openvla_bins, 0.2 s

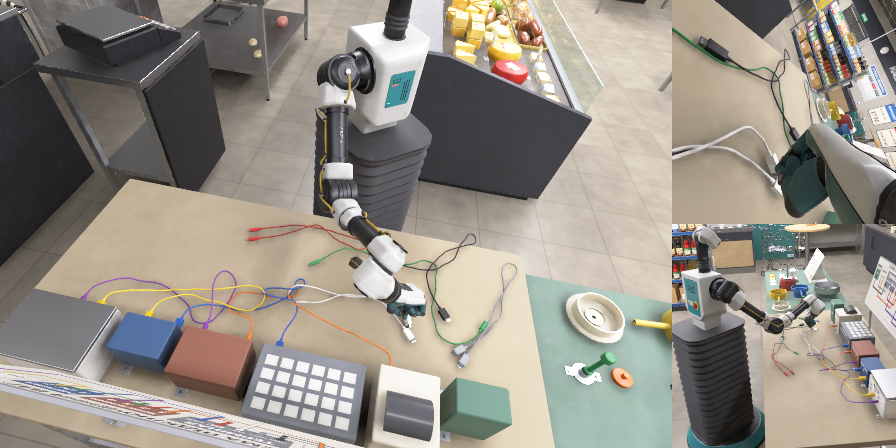R 183 244 962, 11 85 52, 86 -34 38, 0, tips 21 44 80, 18 48 125, 6 44 75, -10 40 66, -22 38 60. Base. Camera 910, 7 -65 -75

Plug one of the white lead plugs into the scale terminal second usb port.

124 133 133 128 128 128 0 128 128 128 128 128 128 128 128 128 128 128 128 128 128 128 128 128 128
